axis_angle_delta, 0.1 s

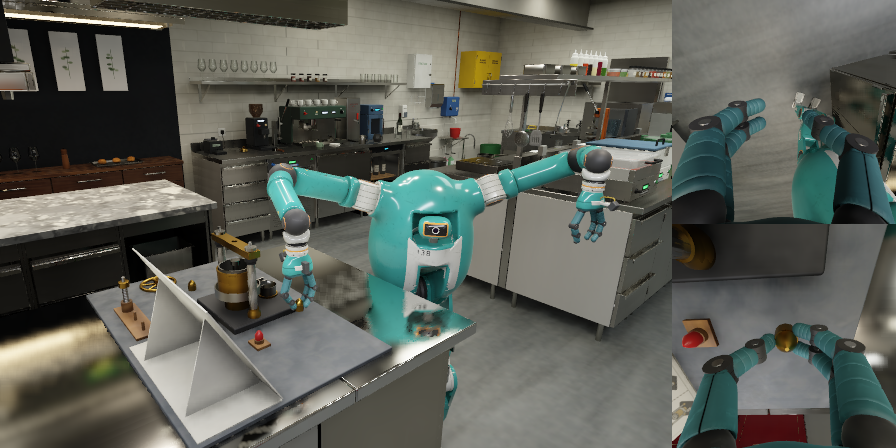R 428 -493 81, 1 0 -100, -56 83 -1, 16, tips 0 -17 145, 12 17 146, -12 16 146. L 364 385 217, -1 0 -100, 27 -96 0, 40, tips 0 29 145, 12 -28 146, -12 -28 146. Base. Camera 1547 -525 658, -95 12 -30, 12 99 0

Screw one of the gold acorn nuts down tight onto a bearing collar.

right position: -0.2 -0.8 4.6; rotation: -0.10 0.85 -0.51 0.2; gripper: 0.1; thumb: 0.0 2.4 -1.2; index: 0.0 -2.1 -0.9; middle: 0.0 -1.9 -0.7
left position: 0.0 0.0 0.0; gripper: 4.0; thumb: 0.0 0.0 0.0; index: 0.0 0.0 0.0; middle: 0.0 0.0 0.0
base: 0.0 0.0 0.0
